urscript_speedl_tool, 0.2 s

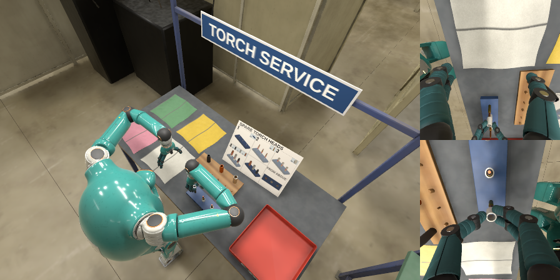R -86 1211 537, 0 100 0, -71 0 -71, 11, tips 0 -14 145, 12 12 146, -12 16 147. L -238 1178 701, -1 100 -2, 77 1 64, 126, tips 0 75 145, 12 -74 147, -12 -74 147. Base. Camera 2166, 0 82 58, 100 0 0

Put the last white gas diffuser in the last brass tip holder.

speedl(in_tool([0.000, 0.000, 0.045, 0.00, 0.00, 0.00]), a=5) # right
rq_move(255) # right
set_thumb([0.000, 0.000, 0.000]) # right
set_index([0.000, 0.000, 0.000]) # right
set_middle([0.000, 0.000, 0.000]) # right
speedl(in_tool([0.000, 0.000, 0.000, 0.00, 0.00, 0.00]), a=5) # left
rq_move(0) # left
set_thumb([0.000, 0.000, 0.000]) # left
set_index([0.000, 0.000, 0.000]) # left
set_middle([0.000, 0.000, 0.000]) # left
set_base([0.000, 0.000, 0.00])
